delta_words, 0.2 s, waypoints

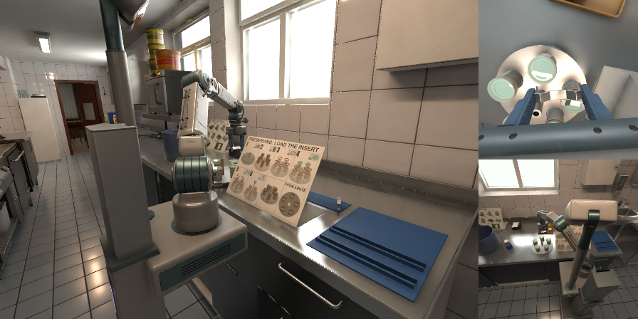R -22 248 1224, 0 100 -1, 82 -1 -58, 64. Base. Camera 429, -1 25 97, 100 3 0

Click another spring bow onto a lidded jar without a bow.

R left 59 down 7 away 28 cw 8 close 10 B500500500
